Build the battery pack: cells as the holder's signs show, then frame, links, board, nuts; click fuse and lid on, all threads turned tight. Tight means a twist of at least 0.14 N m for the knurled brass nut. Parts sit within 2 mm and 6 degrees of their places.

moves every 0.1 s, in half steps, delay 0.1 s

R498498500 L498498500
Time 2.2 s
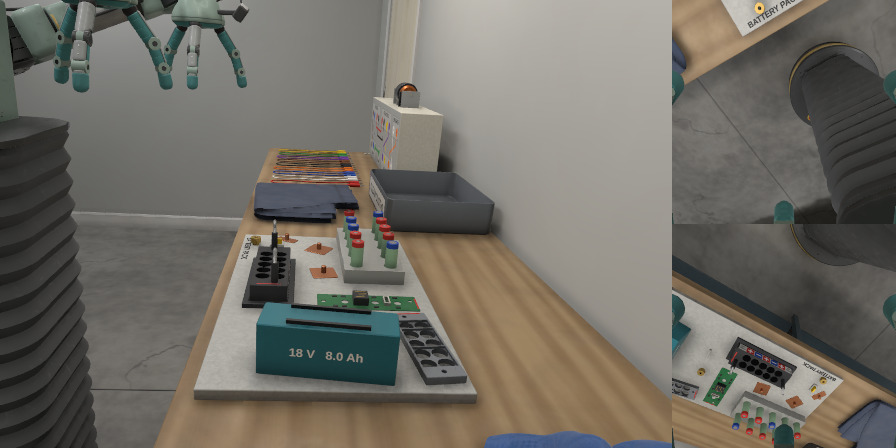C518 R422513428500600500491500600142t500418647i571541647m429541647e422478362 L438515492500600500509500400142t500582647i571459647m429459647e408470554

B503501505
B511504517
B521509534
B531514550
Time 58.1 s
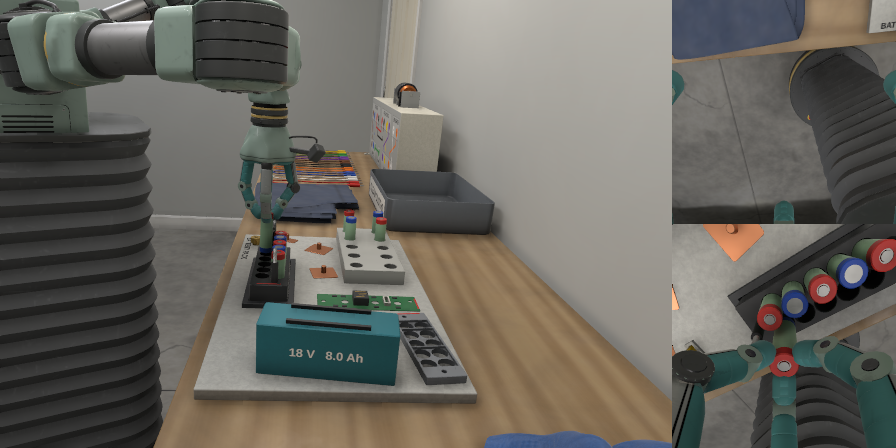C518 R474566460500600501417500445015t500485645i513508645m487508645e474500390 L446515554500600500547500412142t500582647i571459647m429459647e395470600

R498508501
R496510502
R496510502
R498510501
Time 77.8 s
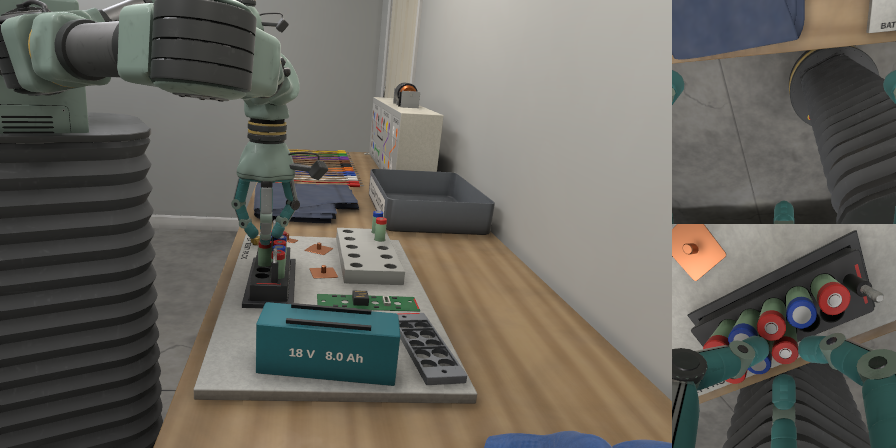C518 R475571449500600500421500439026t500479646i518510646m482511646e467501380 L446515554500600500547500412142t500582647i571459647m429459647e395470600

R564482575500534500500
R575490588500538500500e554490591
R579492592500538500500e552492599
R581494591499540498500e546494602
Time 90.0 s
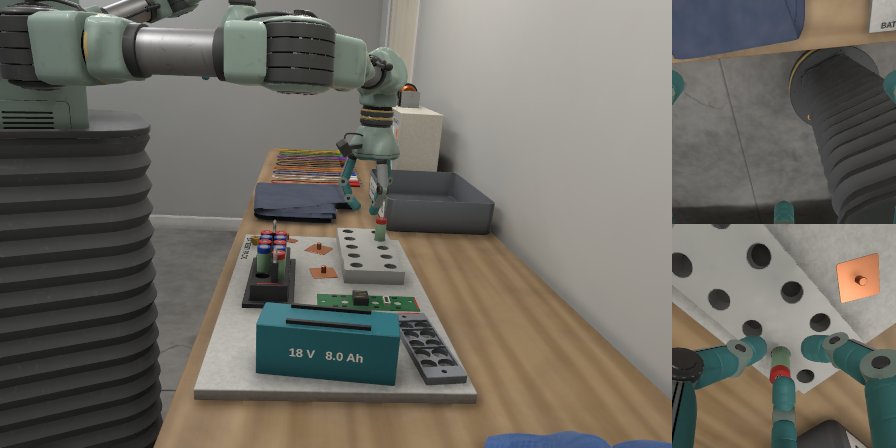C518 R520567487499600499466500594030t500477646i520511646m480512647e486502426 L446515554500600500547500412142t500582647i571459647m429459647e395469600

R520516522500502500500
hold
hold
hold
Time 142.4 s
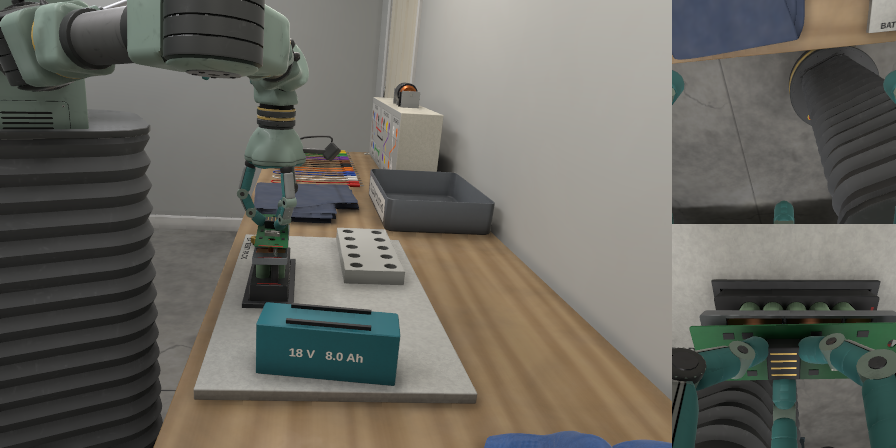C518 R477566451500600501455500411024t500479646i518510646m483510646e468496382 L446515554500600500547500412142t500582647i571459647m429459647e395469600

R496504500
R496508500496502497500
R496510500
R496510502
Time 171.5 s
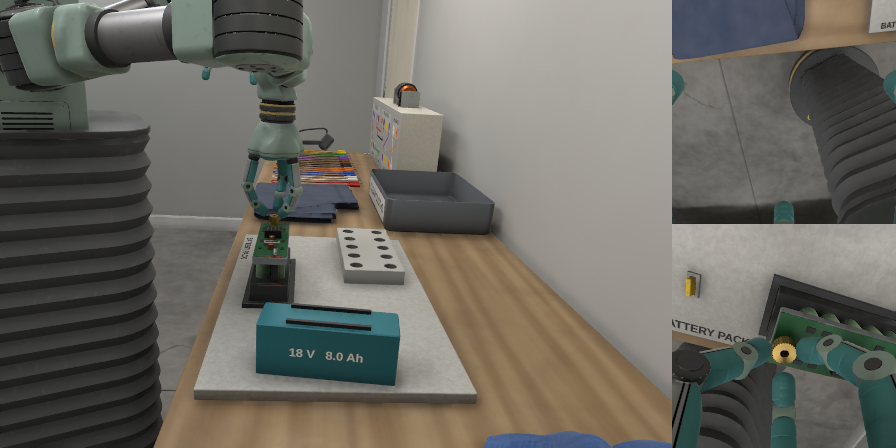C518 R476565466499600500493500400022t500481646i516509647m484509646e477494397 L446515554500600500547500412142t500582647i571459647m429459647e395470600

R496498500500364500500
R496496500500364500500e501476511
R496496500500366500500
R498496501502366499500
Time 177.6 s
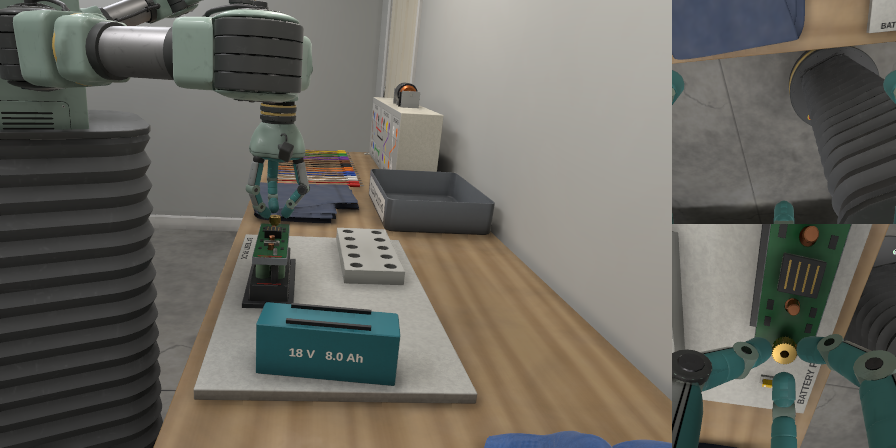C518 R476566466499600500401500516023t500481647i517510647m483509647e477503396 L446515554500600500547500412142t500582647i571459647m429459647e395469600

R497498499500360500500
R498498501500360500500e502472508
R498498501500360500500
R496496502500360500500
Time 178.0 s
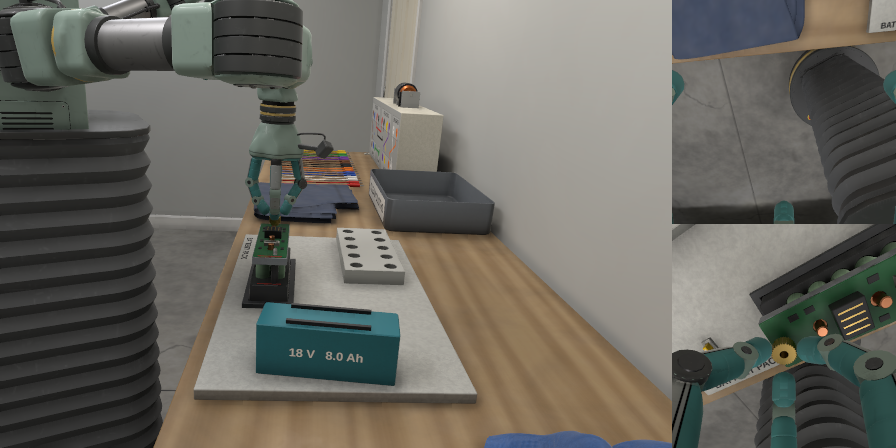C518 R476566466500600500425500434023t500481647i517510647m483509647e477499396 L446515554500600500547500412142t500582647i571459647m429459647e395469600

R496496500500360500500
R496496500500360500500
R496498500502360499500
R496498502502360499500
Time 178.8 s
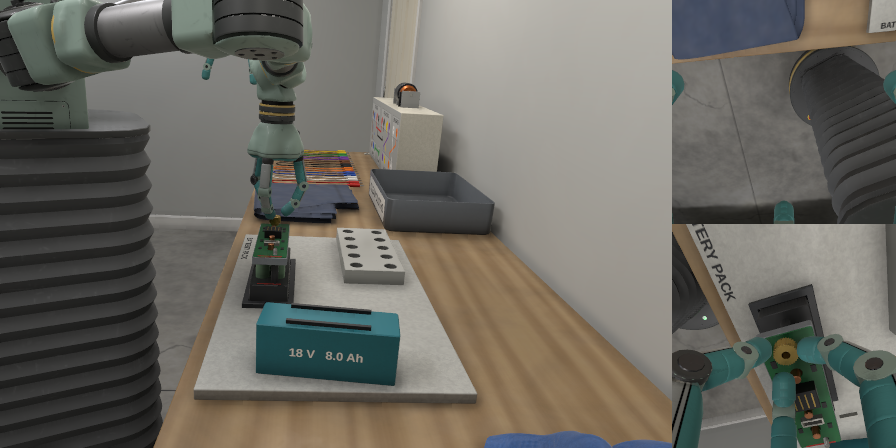C518 R476565466500600500580500440023t500481647i517510647m483509647e477491397 L446514554500600500547500412142t500582647i571459647m429459647e395469600

R496498500500360500500e500476509
R498496501500360500500
R498496501500360500500
R498498501500368500500
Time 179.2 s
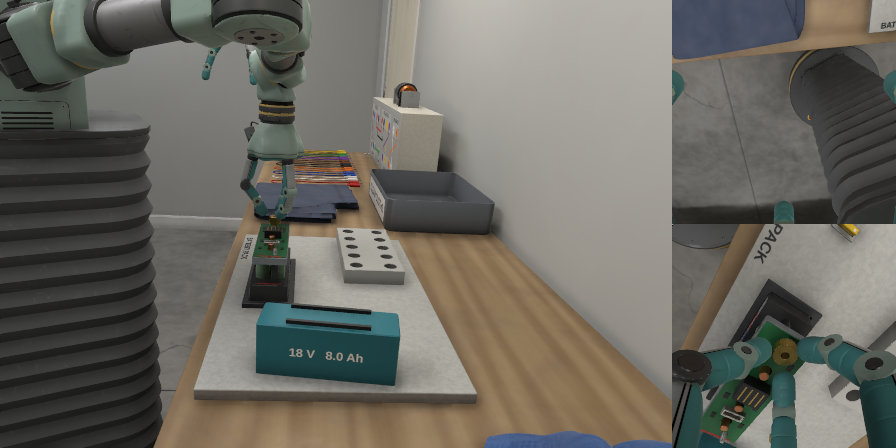C518 R476565465500600500597500523023t500481647i517510647m483509647e476486398 L446515554500600500547500412142t500582647i571459647m429459647e395469600

R497504499500408500500
R497508499t500505500i496498500m504498500
R497506499500488500500t500506500i495497500m505497500
Rt500506500i495497500
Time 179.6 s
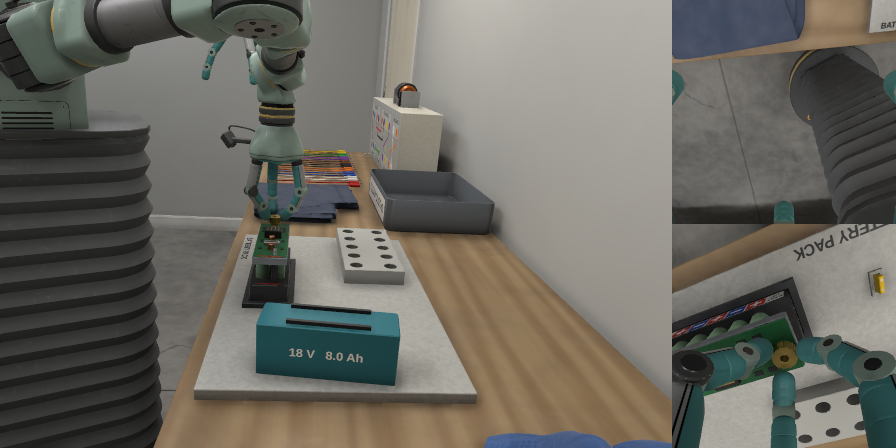C518 R476567465500600500573500568019t500484647i515509647m485509647e476485399 L446515554500600500547500412142t500582647i571459647m429459647e395469600

Rt500506500i495497500m501500500
Rt500504498i496498498m505498498
R496500502t500506496i492495495m509495495
hold
Rt500506498i493496497m509494496
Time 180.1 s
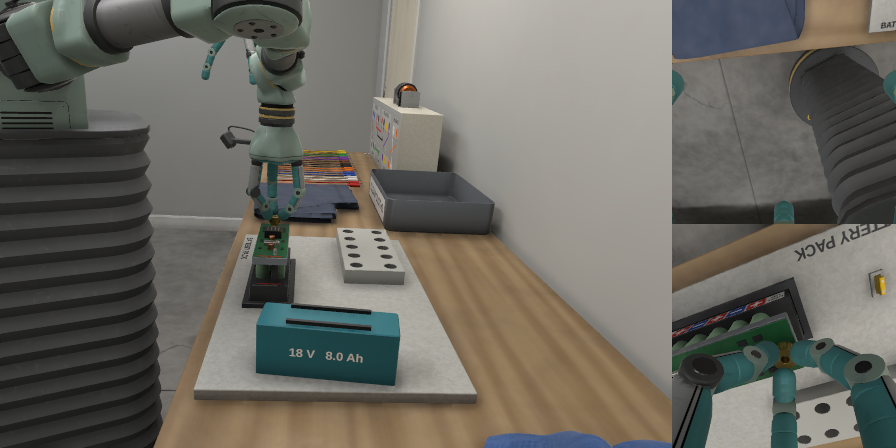C518 R476567465500600500573500569010t500488646i511507646m488507647e476485399 L446514554500600500547500412142t500582647i571459647m429459647e395469600

R497502499500508500500t500504499i493496497
R496502500500550500500t500505499i492496497m509495496
R496504500500596500500t500506498i491495495m510494495
R496504500500630500500t500507497i489495494m511494494e504520500
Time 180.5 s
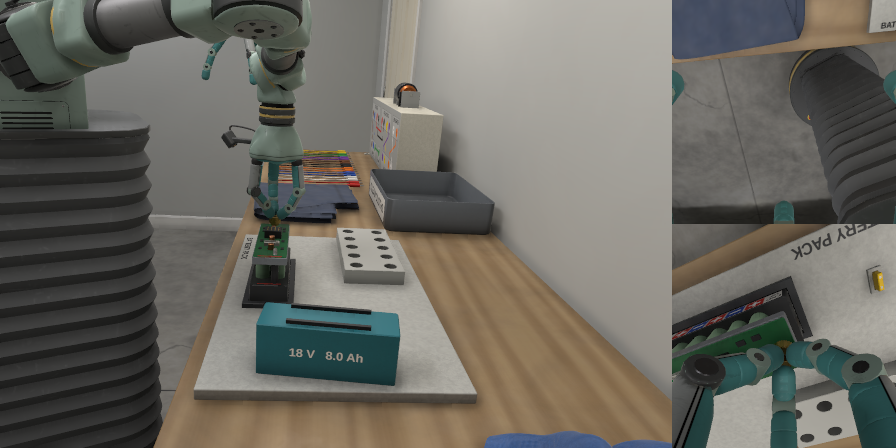C518 R476566466500600500578500562006t500491645i510505646m489506646e476485399 L446515554500600500547500412142t500582647i571459647m429459647e395469600

R496504500500640500500t500507496i489494493m512493493
R496504500500642500500t500508496i487493493m513492492
R496504500500642500500t500509495i486493491m514491491
R496504500500642500500i485492491m515491491
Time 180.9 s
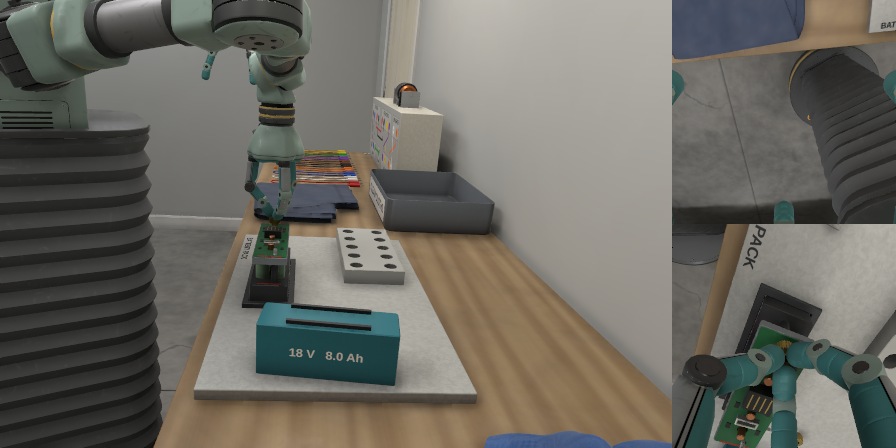C518 R476566466500600500599500484006t500492645i510505646m489507646e476488398 L446515554500600500547500412142t500582647i571459647m429459647e395469600

R496504500500644500500t500510494i484491490m516490490
R496504500500644500500t500511494i483491489m517489489e504520503
R496504500501642502500t500512493i482490488m518489488
R496504500501642502500
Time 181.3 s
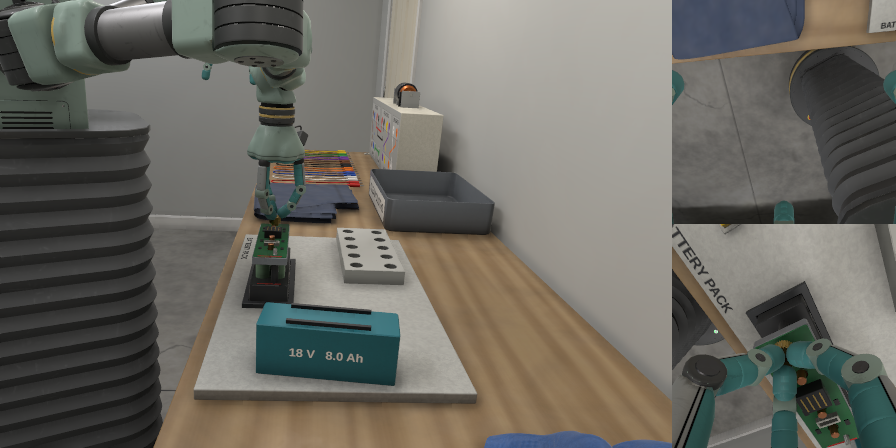C518 R476566466501600500550500413006t500492645i510505646m490507646e477493397 L446515554500600500547500412142t500582647i571459647m429459647e395469600

R496504502501642502500
R496504502498642501500
R496504502498642501500
R496504502500642500500
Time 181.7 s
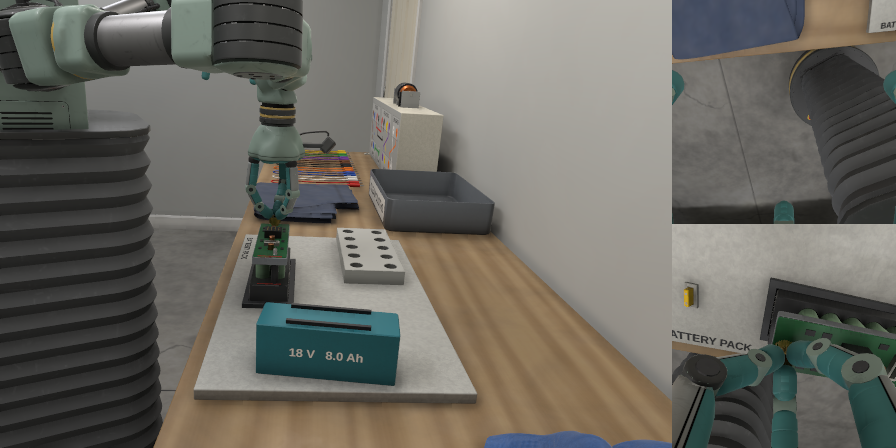C518 R476566466500600500464500407006t500492645i510505646m490507646e477497396 L446514554500600500547500412142t500582647i571459647m429459647e395469600

R496504500500642500500
R496504500500642500500e501522497
R496504500500644500500
R496504502500644500500
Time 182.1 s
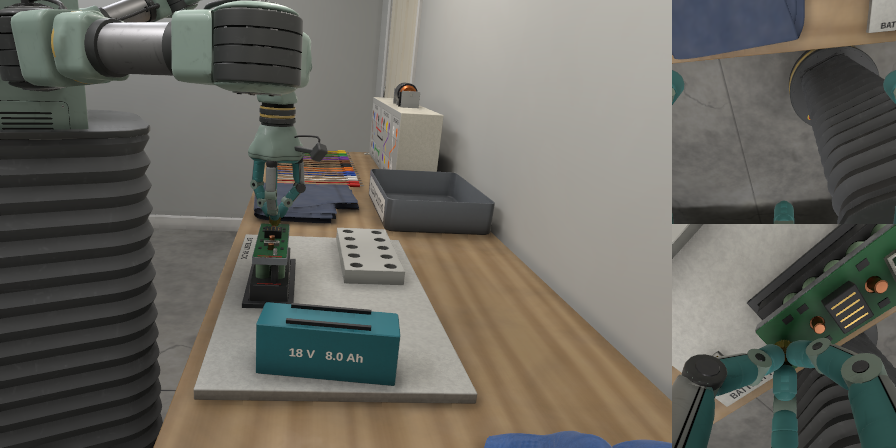C518 R476567465500600500405500468006t500491645i511505646m490507646e477501396 L446515554500600500547500412142t500582647i571459647m429459647e395469600

R496504502500642500500
R496504502500642500500
R496504500500642500500
R496504500502642499500
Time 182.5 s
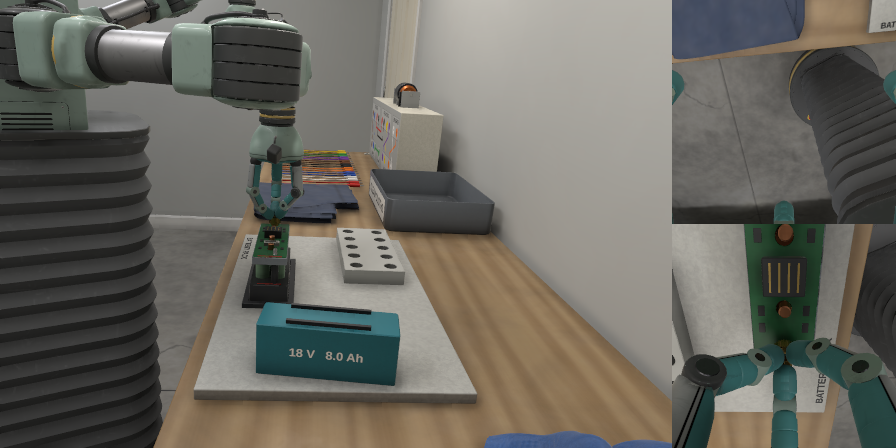C518 R476567465500600500416500554006t500491645i511504646m490506646e477505396 L446514554500600500547500412142t500582647i571459647m429459647e395470600

R496504500502642499500e498528501
R496504500500642500500
R496504502501634502500
R496504502501594502500
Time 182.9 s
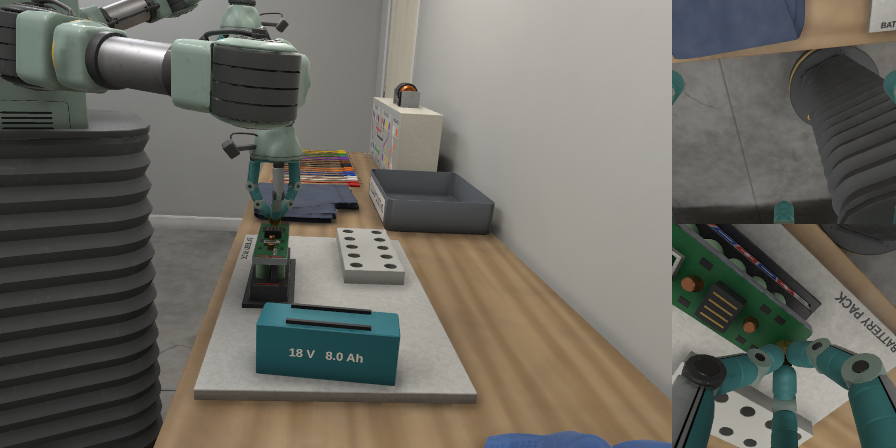C518 R476567465500600500488500599006t500491645i511505646m490506646e477510395 L446514554500600500547500412142t500582647i571459647m429459647e395469600

hold
R496504500500514500500
hold
hold
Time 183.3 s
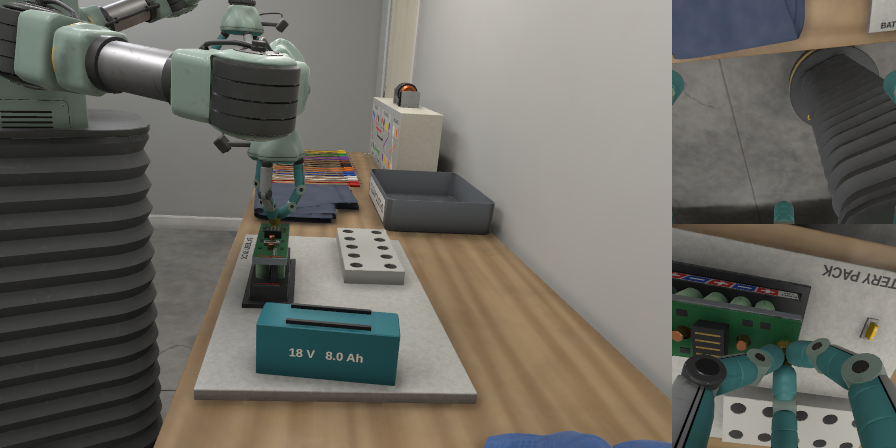C518 R476567465500600500529500596006t500491645i511505646m490506646e476512395 L446515554500600500547500412142t500582647i571459647m429459647e395469600

R497498499m518489488
R497492499500492500500t500507496i487494492m513492492
R498490501500452500500t500497499i498500497m502498497
R498490501500404500500t500491501i505504500m495503500
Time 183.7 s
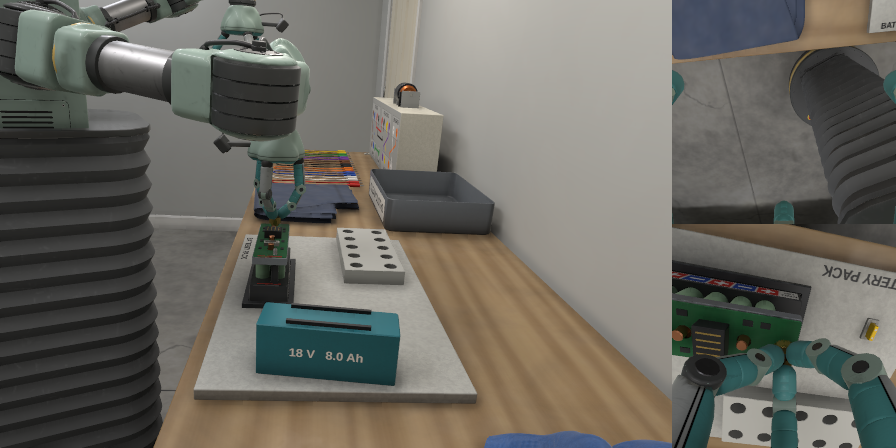C518 R476567465500600500526500597006t500491645i510505646m490506646e476512395 L446515554500600500547500412142t500582647i571459647m429459647e395469600

R496492500500372500500t500489502i507505501m493504501
R496496500500362500500t500492502m493504502e504470503
R496498502500360500500i503502501
R499496503502360499500
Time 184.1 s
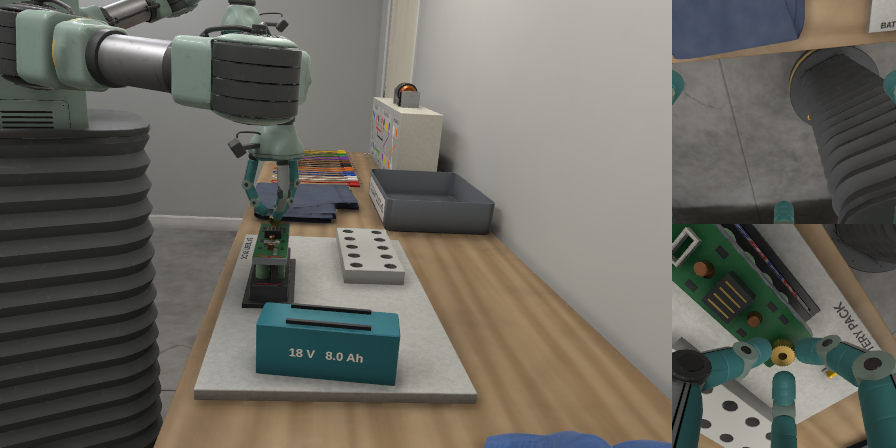C518 R476566465500600500451500587022t500481647i516509646m484509647e477508395 L446514554500600500547500412142t500582647i571459647m429459647e395469600

R498496501502360499500
R498496501500360500500
R498498501499360498500
R496498502500358500500e503470505
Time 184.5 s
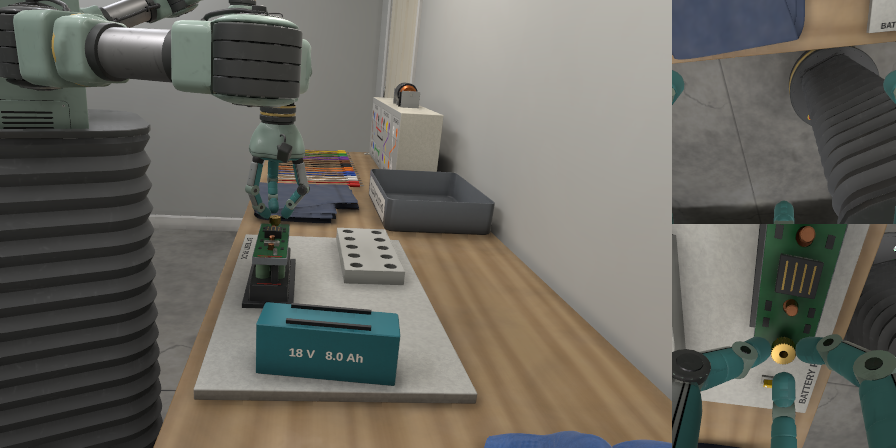C518 R476566465500600500402500517023t500480647i516509646m483509647e477504395 L446515554500600500547500412142t500582647i571459647m429459647e395469600

R496498500500360500500
R496496502500360500500
R496496502500360500500
R496498502500360500500
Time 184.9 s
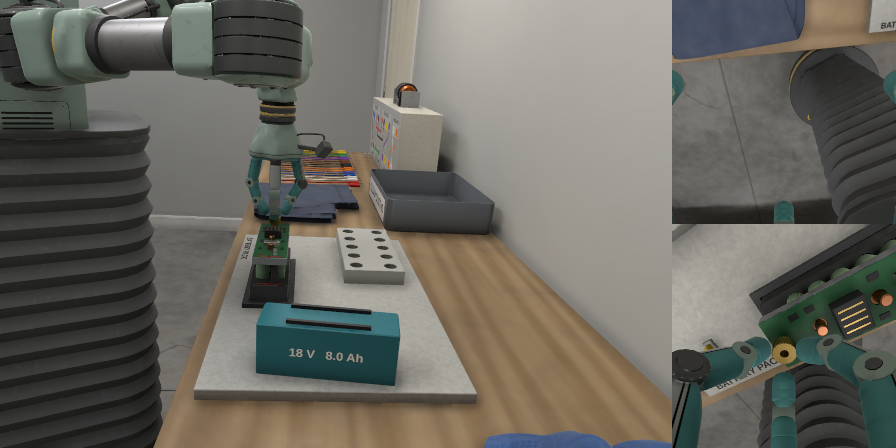C518 R476566466500600500424500435023t500480647i516509646m483509647e477499396 L446515554500600500547500412142t500582647i571459647m429459647e395469600

R497498499500360500500
R497498499502360499500
R497496499502360499500
R496496500500360500500e501476511
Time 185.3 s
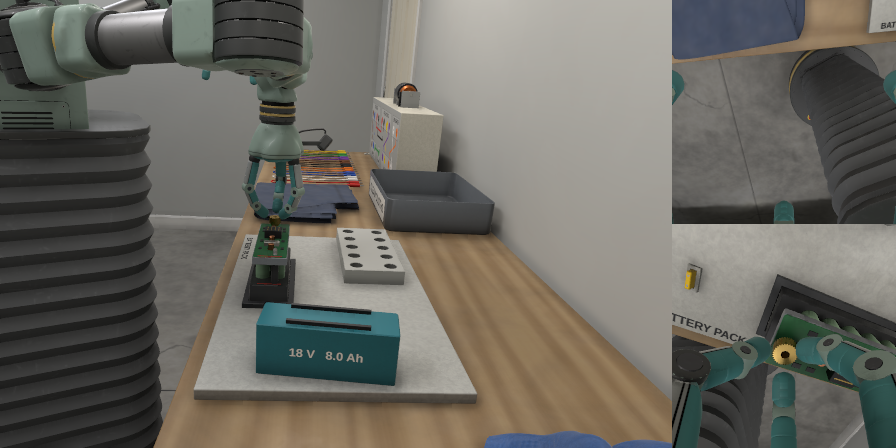C518 R476566466500600500502500400023t500480647i516509646m483509647e477495396 L446515554500600500547500412142t500582647i571459647m429459647e395469600

R496496502500360500500
R496496502500360500500
R498498501500360500500
R497498499500358500500
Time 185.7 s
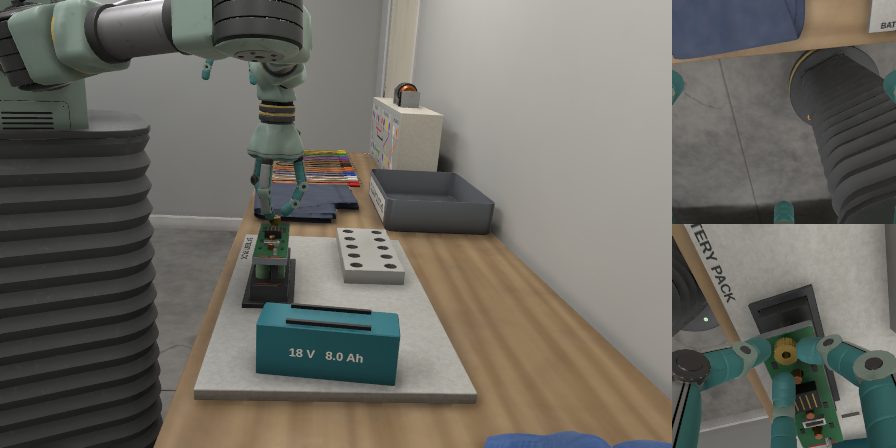C518 R476566466500600500579500438023t500480647i516509646m483509647e477491397 L446515554500600500547500412142t500582647i571459647m429459647e395469600

R497498499500358500500e500474509
R497496499500360500500
R497496499500360500500
R496498500500368500500
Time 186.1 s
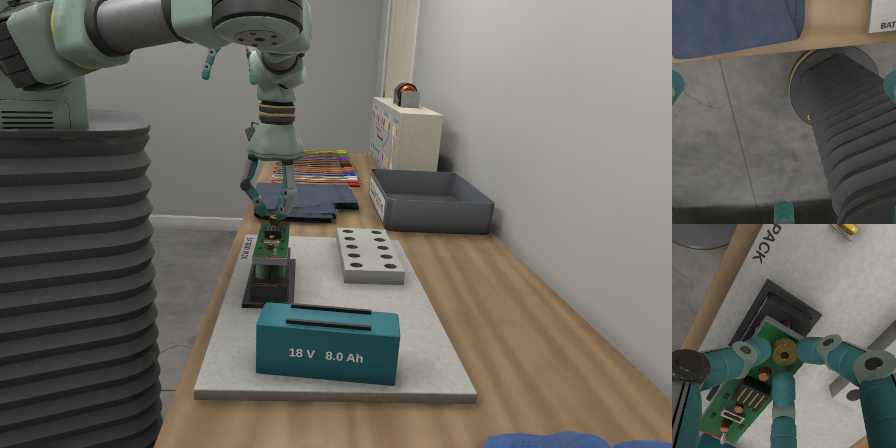C518 R476566465500600500598500522023t500480647i516509646m483509647e476487398 L446514554500600500547500412142t500582647i571459647m429459647e395469600

R496504502500408500500
R498508501
R497508499
R497504499t500505500i497498500m504498500
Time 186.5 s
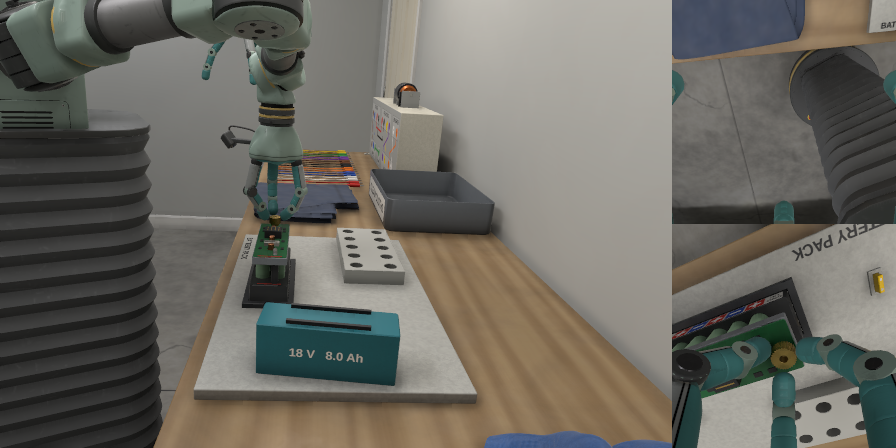C518 R476567466500600500574500567023t500480647i516509646m483509647e476485399 L446515554500600500547500412142t500582647i571459647m429459647e395469600

R497500499500500500500t500506500i496498500m505497500
Rt500506500i496498500m505497500
Rt500506500i496498500m500500499
Rt500504498i495497498m507496497
Rt500510494i487493492m515491491
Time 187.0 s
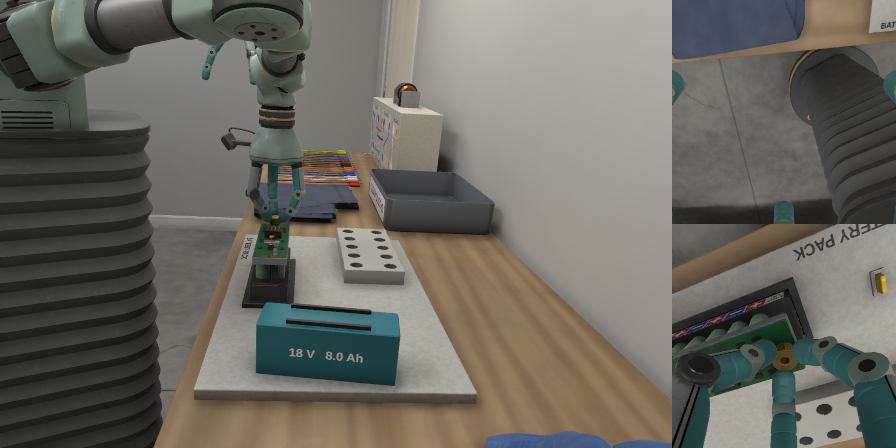C518 R476567465500600500574500567015t500486648i513508647m485509647e476485399 L446515554500600500547500412142t500582647i571459647m429459647e395469600

hold
Rt500504498i494497497m508496496
Ri496498498
Rt500502499i495497497m507497496
Rt500503499i494497497m508496496
Rt500503498i493496496m509495495
Rt500504498i491495495m511495495
Rt500505497m512494494
R496502500t500506497i489494494m513494493
R496506500t500507496i488494493m514493492
R496510500500508500500t500508496i487493492
R496514500500548500500m516492491
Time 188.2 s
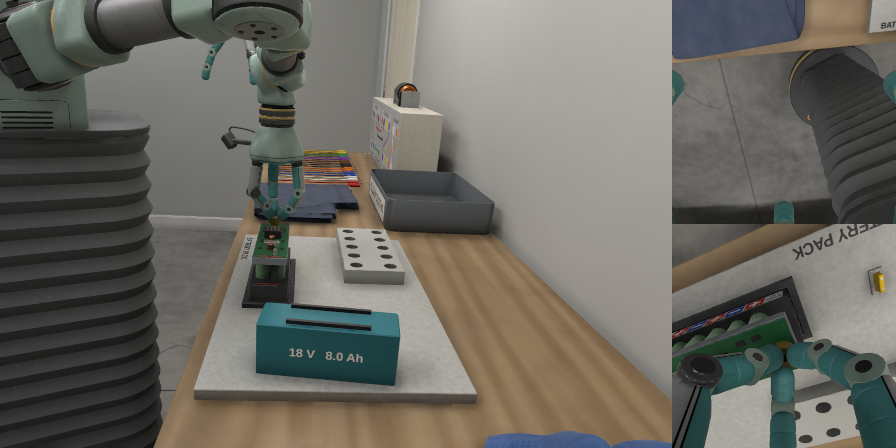C518 R476567466500600500574500567006t500491644i510505645m489505645e476485399 L446515554500600500547500412142t500582647i571459647m429459647e395469600

R496518500500594500500t500510495i485492491m517492490
R496518500501626502500i484492490m518491489
R496518500499636503500t500511494i483491489m519490488
R496518500499638503500e505526502
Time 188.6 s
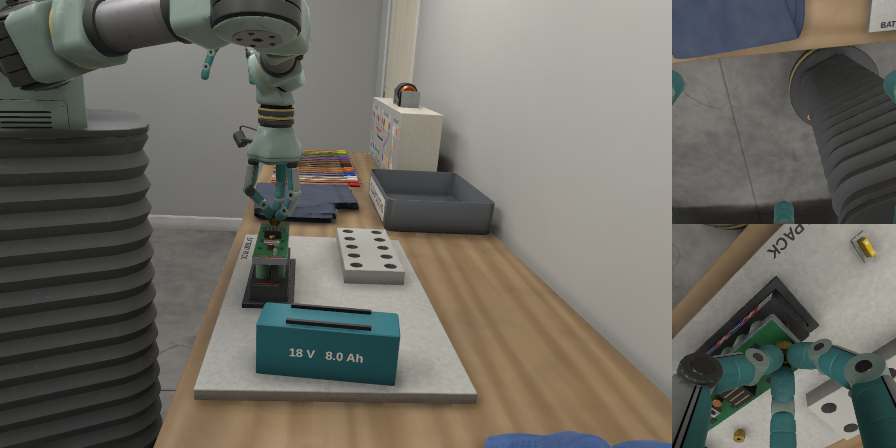C518 R476567466501600500596499527006t500491644i510505645m489506645e477488398 L446514554500600500547500412142t500582647i571459647m429459647e395469600

R496518500499638503500t500512493i482490488m520489487
R496518500500638500500t500513493i481489487m521489486
R496518500500638500500t500514492i480489486m522488485
R496518500501638502500t500515491i479488485m523488484
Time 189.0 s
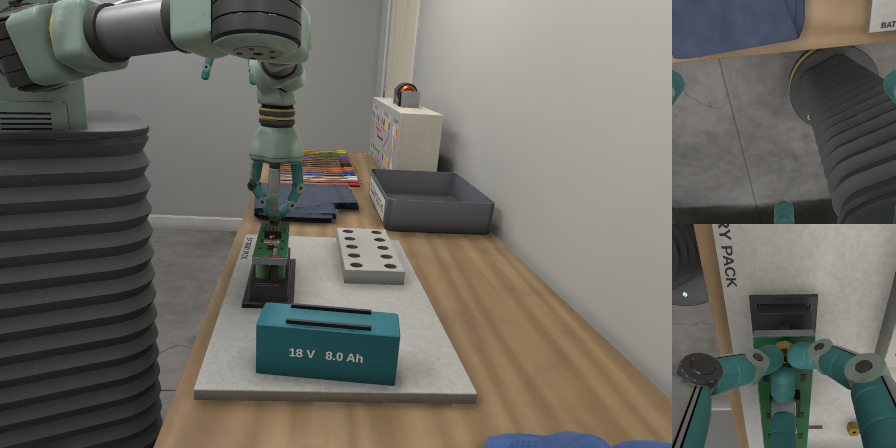C518 R476567466501600500583499445006t500491644i510505645m489506645e477491398 L446515554500600500547500412142t500582647i571459647m429459647e395470600

R496518500501638502500i478488484m524487483
R496518502501640502500t500516490i477487483m525486482
R496518502500638500500t500517490i476487482m525486481
R496518502501638502500t500517489i475486481m526485480e503528501
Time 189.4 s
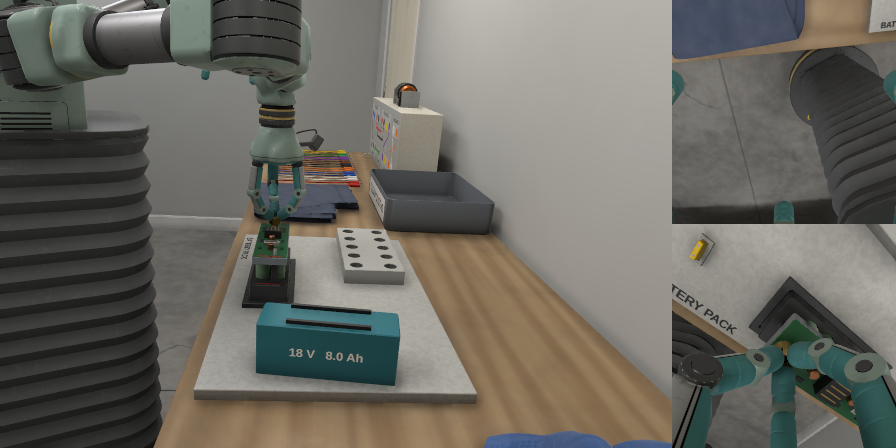C518 R476567466501600500512500401006t500491644i511505645m489506645e477496397 L446514554500600500547500412142t500582647i571459647m429459647e395470600

R496518502501638502500t500518488i474486480m527485479
R496518502501638502500t500519488i473485479m528484478
R496518502500638500500
R496518500500638500500t500520486i471485477m529483476
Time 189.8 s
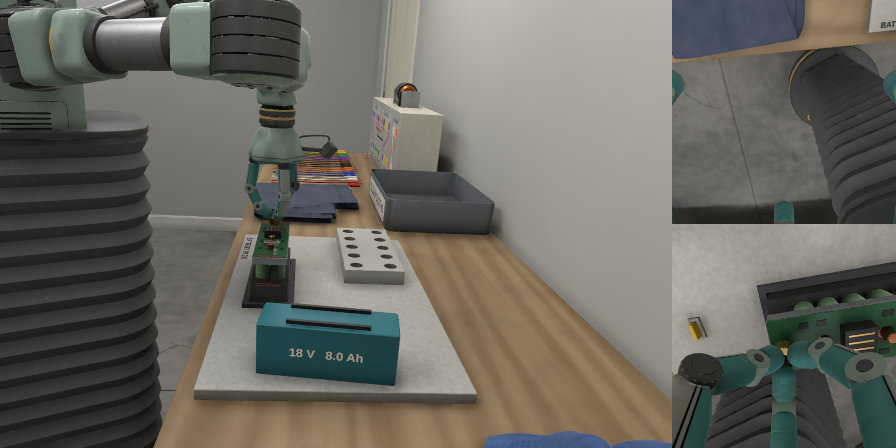C518 R476567466500600500433500426006t500491644i511505645m489506645e477500396 L446514554500600500547500412142t500582647i571459647m429459647e395470600

R497518499501634502500
R497518499501606502500
R497518499501574502500
R498518501500552500500
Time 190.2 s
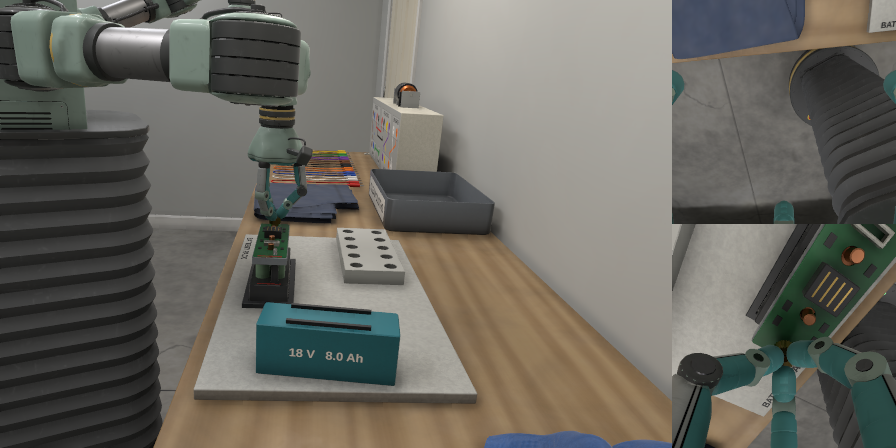C518 R476567466500600500400500497006t500491644i511505645m490506645e477504395 L446515554500600500547500412142t500582647i571459647m429459647e395470600

R498518501500544500500
R497518499500544500500
R497518499501544502500
R497518499501544502500
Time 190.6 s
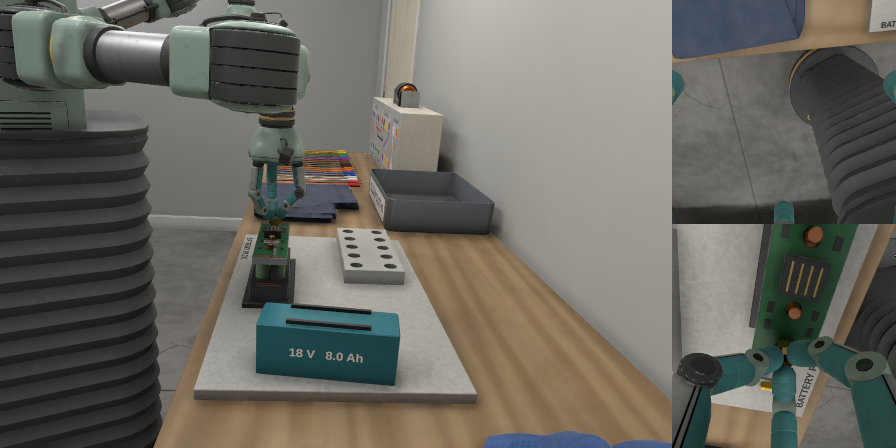C518 R476567466500600500404500527006t500491644i512504645m490506645e477506396 L446514554500600500547500412142t500582647i571459647m429459647e395470600

R497518499500542500500e501508502
R497518499500542500500e501510506
R497518499500544500500
R497518499500544500500
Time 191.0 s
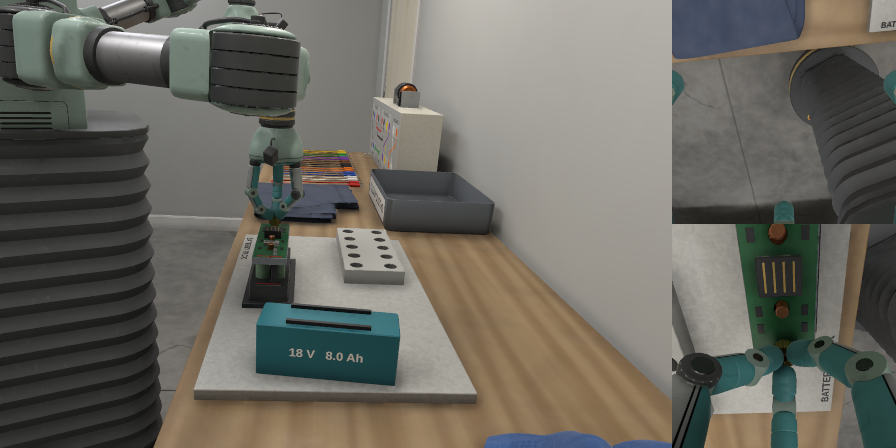C518 R476567466500600500414500552006t500491644i512504645m490506645e477506395 L446514554500600500547500412142t500582647i571459647m429459647e395469600

R497518499500542500500
R497518499500534500500
R497518499501524502500
R496518497499518503500
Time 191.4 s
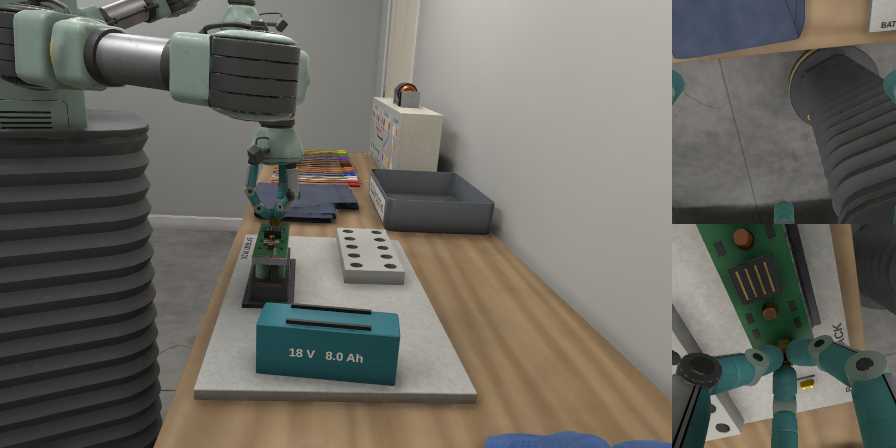C518 R476567466501600500430500571006t500490644i512504645m491506645e477508395 L446514554500600500547500412142t500582647i571459647m429459647e395469600

R496518497500516500500
R496518497500516500500
R496518497500516500500
R496518497498516501500
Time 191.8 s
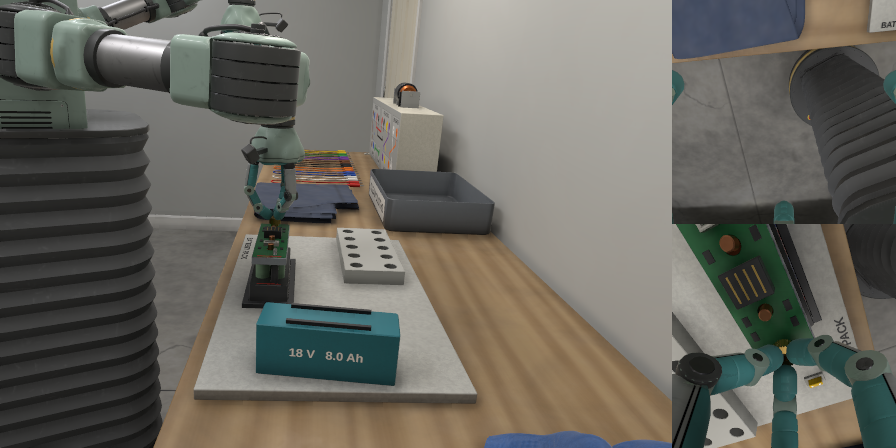C518 R476567466501600500437500578007t500490644i513504645m491506645e477508395 L446515554500600500547500412142t500582647i571459647m429459647e395469600

R496518497498516501500
R496518497500516500500
R495516498500516500500
R495516498500514500500
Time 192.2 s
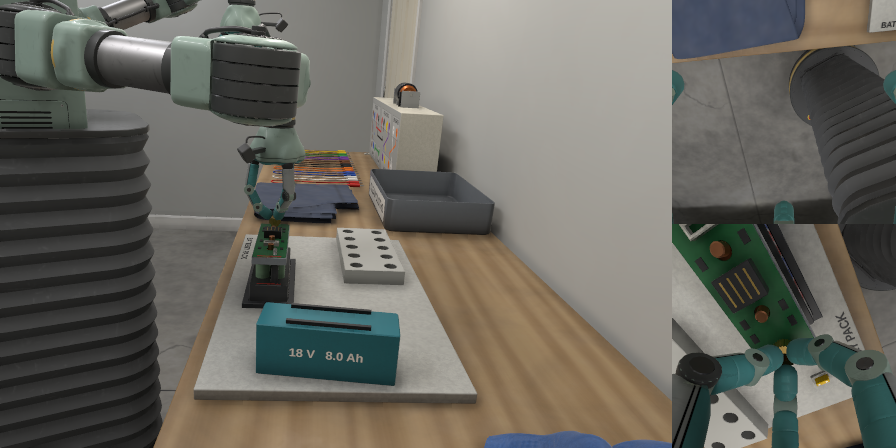C518 R477567466500600500445500583007t500490644i513503645m492506645e477509396 L446514554500600500547500412142t500582647i571459647m429459647e395469600

R495518498501516502500
R495518498501516502500
R494518496501516502500
R495518498498516501500
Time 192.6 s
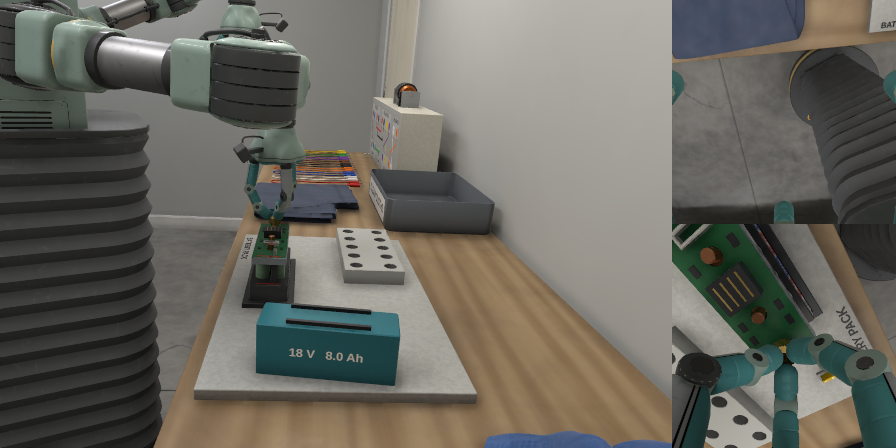C518 R477567466500600501452500588007t500490644i513503645m492507645e477510395 L446514554500600500547500412142t500582647i571459647m429459647e395469600

R495518498498516501500
R500498500500498500500
hold
hold
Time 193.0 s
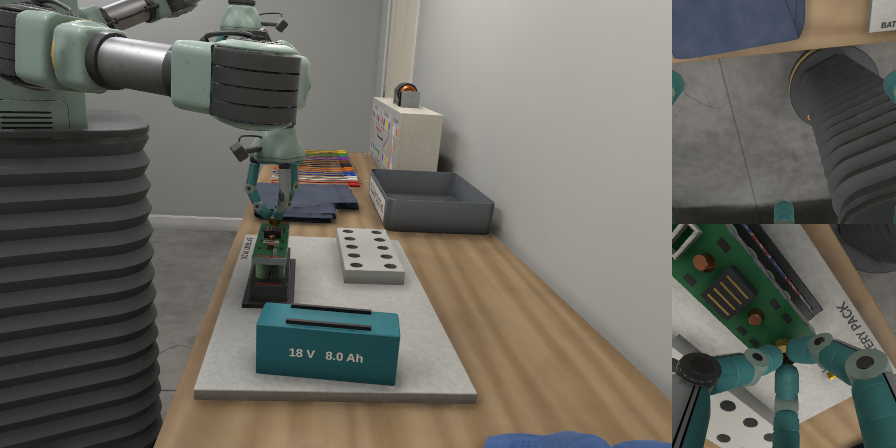C518 R477567466500600500458500591007t500490644i514503645m492507645e477510396 L446515554500600500547500412142t500582647i571459647m429459647e395469600

R497498499
hold
Rt500521487i469486477
R497498499500496500500t500513492i477491485m518487485
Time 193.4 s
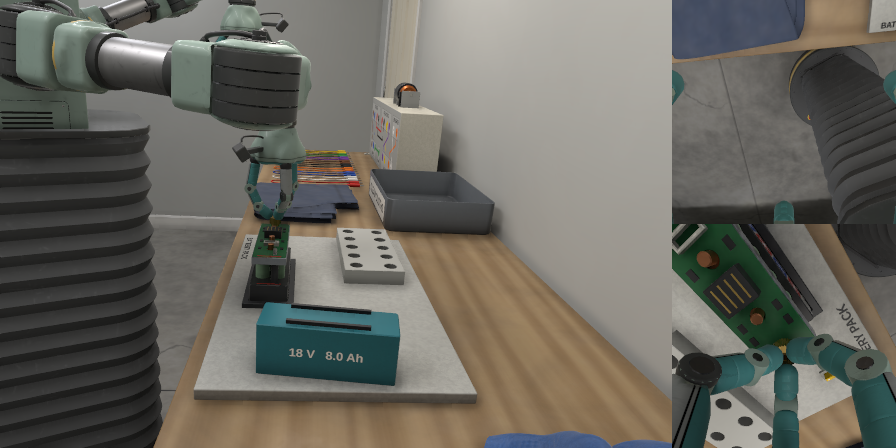C518 R477567466500600501455499589007t500490644i513503645m492507645e477510395 L446514554500600500547500412142t500582647i571459647m429459647e395469600

R497496499t500500499i493500496m502497496
R495490498499498498500t500490502i503506501m492503501
R496482496t500489503i505507502m490504502
R501472488501492497500t500487503i509508503m488505503
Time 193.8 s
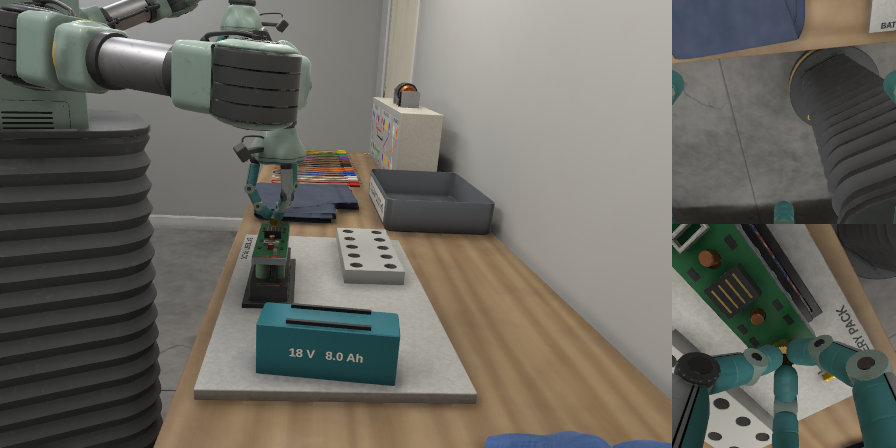C518 R477567466500600500454500589008t500489644i512505644m490507644e477510395 L446515554500600500547500412142t500582647i571459647m429459647e395469600

R511470477500478500500t500494501i506504501m493503501
R522478462500466500500i503502500m497502500
R531492449500462500500
R534504443500458500500
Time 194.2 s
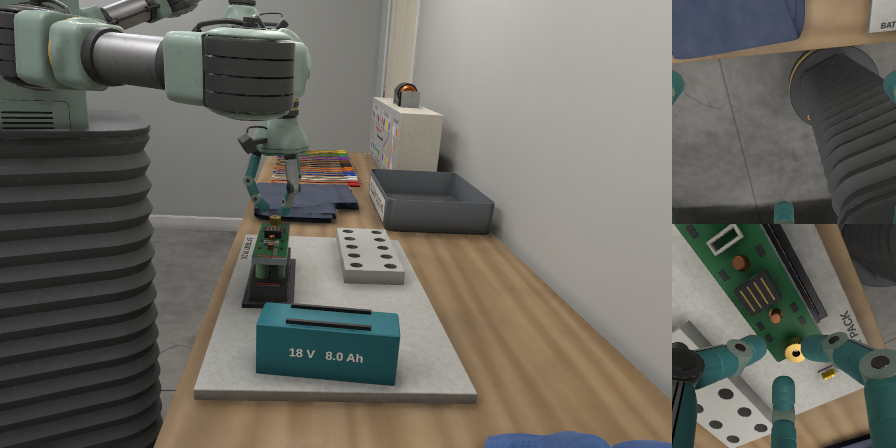C518 R479562462500600501444500583030t500477647i520511647m480511646e475506391 L446514554500600500547500412142t500582647i571459647m429459647e395469600

R536510442499458498500
R535512445499458498500
R535514445499458498500
R533514446500458500500
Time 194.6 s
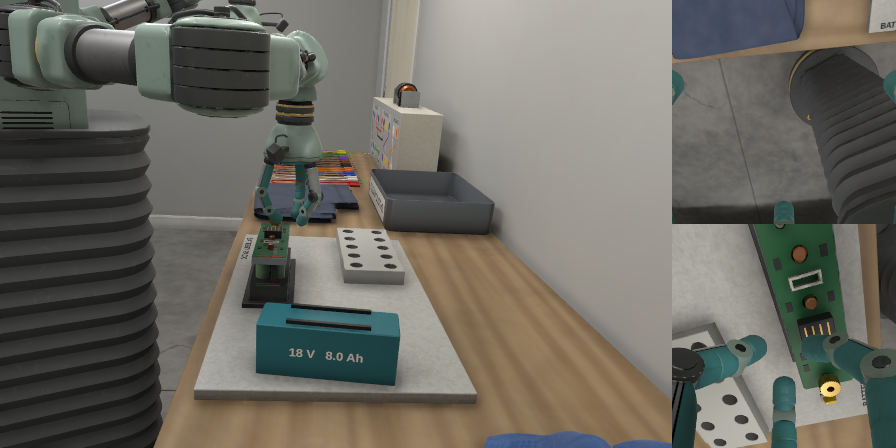C518 R486564451501600501425500566030t500477647i520511646m480512646e469505382 L446514554500600500547500412142t500582647i571459647m429459647e395469600

R534514443500458500500
R532514444500456500500
R534516443499456498500
R535516445499458498500
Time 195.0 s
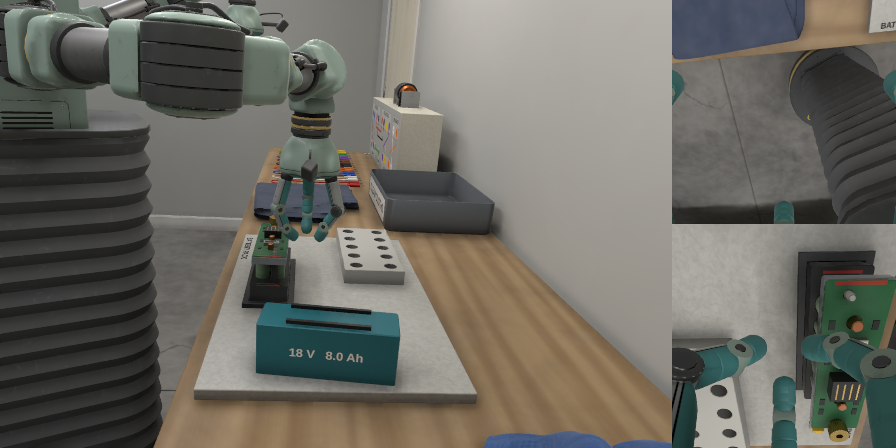C518 R492567441500600501410500543030t500477647i520511646m480512646e464505376 L446515554500600500547500412142t500582647i571459647m429459647e395469600

R535514445499458498500
R533514446500458500500
R532514444500458500500
R533518446500458500500
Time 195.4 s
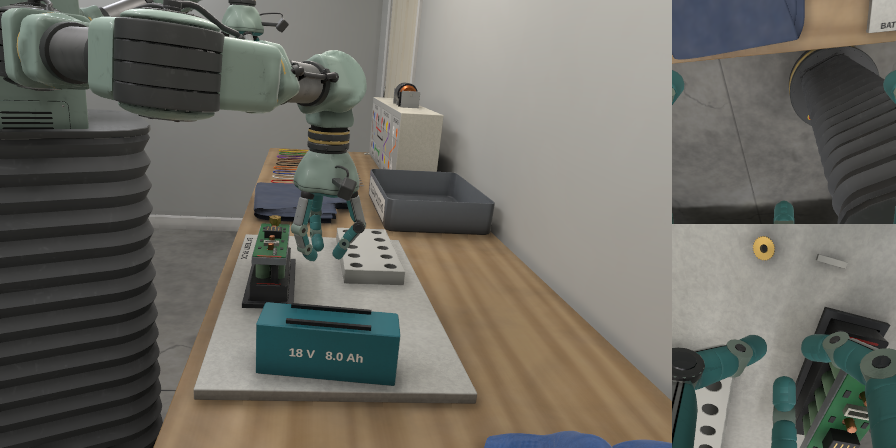C518 R499571430500600501402500517030t500477647i520511646m480512646e460506372 L446515554500600500547500412142t500582647i571459647m429459647e395469600

R531522446499456498500
R530532452499456498500
R526540458499458498500
R518546469500462500500
